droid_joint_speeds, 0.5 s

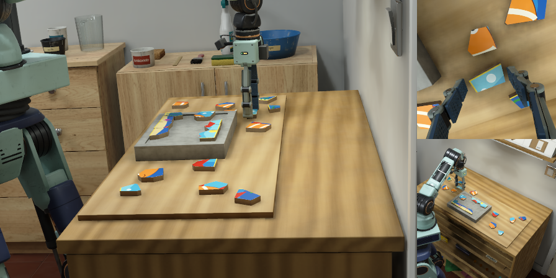R joints -40 64 21 64 -23 55 40, 424 495 39, -1 0 -100, -39 92 0, 72. Torso joints 414. Base. Camera 1460 -954 491, -61 74 -29, 78 62 -7

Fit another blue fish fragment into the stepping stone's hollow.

[0.00, 0.00, 0.00, 0.00, 0.00, 0.00, 0.00, 0.77, 0.000, 0.000, 0.000, 0.000]
